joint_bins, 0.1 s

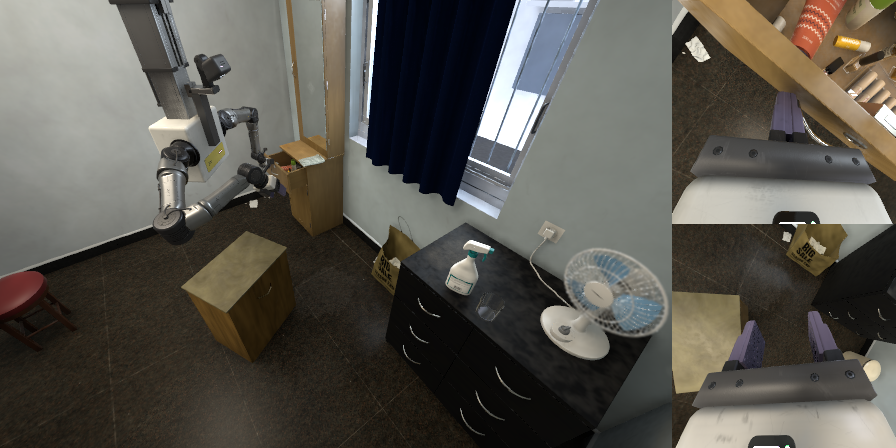R joints 63 67 -56 128 -98 65 155, 464 -236 1109, 39 47 -79, 92 -21 33, 55. L joints 24 81 -119 79 -23 -36 9, 72 746 693, 21 57 -80, 94 -35 0, 0. Torso joints 381. Base. Camera 825 -1229 1790, -8 76 -65, 100 9 -1

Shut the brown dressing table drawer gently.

128 128 128 128 128 128 128 150 131 127 130 120 132 136 123 1 128 128 128 128
